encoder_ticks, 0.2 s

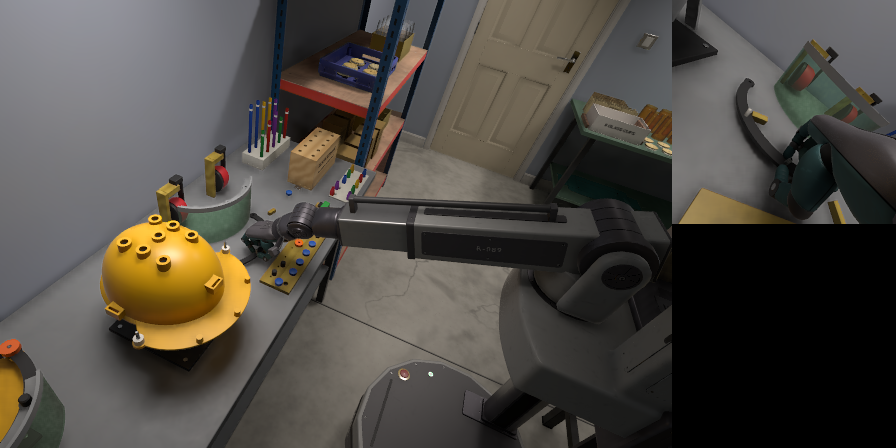R joints -4 70 132 -16 -32 23, 747 32 8, 6 -2 -100, 99 -15 6, 0, tips 18 35 104, 19 60 104, 7 32 71, -8 28 67, -17 30 60. Torso joints 689. Base. Camera 395 671 782, 18 -74 -65, -91 -38 18
2005,2847,132,1862,1687,2315,0,18,35,104,19,60,104,7,32,71,-8,28,67,-17,30,60,689,0,0,2048

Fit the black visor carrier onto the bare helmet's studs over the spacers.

2005,2853,131,1866,1680,2311,0,18,41,100,20,52,100,7,32,71,-9,29,64,-16,30,62,689,0,0,2048
